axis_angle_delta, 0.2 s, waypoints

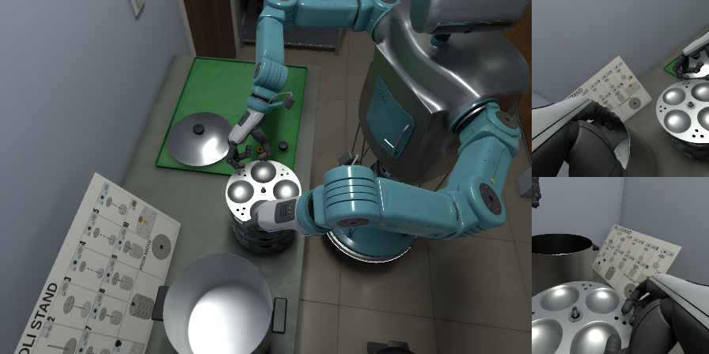R 586 58 227, -3 55 -84, 100 6 0, 21, tips 17 21 106, 17 73 108, 7 43 74. L 604 301 368, -14 -3 -99, -88 45 11, 96, tips 15 12 123, 21 -106 124, 4 -106 125. Base. Camera 717 536 989, -17 -49 -86, -93 36 -2

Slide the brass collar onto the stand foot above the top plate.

right position: -1.4 -4.9 -2.0; rotation: -0.52 0.48 -0.71 0.7; gripper: 2.1; thumb: 0.1 0.0 0.1; index: 0.0 0.0 0.0; middle: 0.0 0.0 0.0
left position: 0.0 0.0 0.0
base: 0.0 0.0 0.0
